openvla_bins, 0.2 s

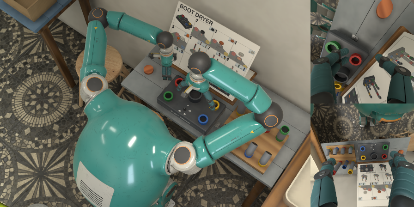R 153 -26 1449, 5 44 90, -77 -55 32, 126, tips 0 -75 146, 12 74 147, -12 74 147. L 65 -156 1829, 10 47 88, 15 -88 45, 63, tips 0 41 146, 12 -39 147, -12 -40 146. Base. Camera 1701, -6 -44 -89

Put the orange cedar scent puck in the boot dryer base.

128 128 128 128 128 128 255 128 128 128 128 128 128 128 128 128 101 109 142 130 125 128 128 128 128 128 128 128 128 128 128 128 128 128 128
